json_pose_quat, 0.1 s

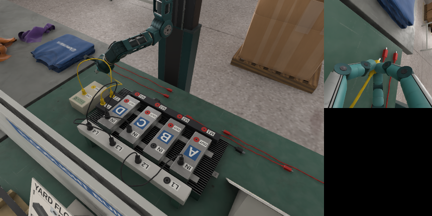R 313 -237 77, -35 -69 -64, -93 15 34, 2, tips 0 -13 151, 1 1 149, -12 7 151. Base. Camera 918 548 769, -57 -36 -74, -55 83 3
{"arm": {"position": [0.313, -0.237, 0.077], "rotation": [0.402, 0.637, -0.644, 0.135], "gripper": 0.002, "thumb": [0.000, -0.013, 0.151], "index": [0.001, 0.001, 0.149], "middle": [-0.012, 0.007, 0.151]}, "base": [0.000, 0.000, 0.000]}

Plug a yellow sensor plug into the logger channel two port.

{"arm": {"position": [0.324, -0.234, 0.118], "rotation": [0.316, 0.622, -0.702, 0.142], "gripper": 0.009, "thumb": [0.000, 0.008, 0.138], "index": [-0.015, -0.009, 0.136], "middle": [0.013, -0.010, 0.131]}}
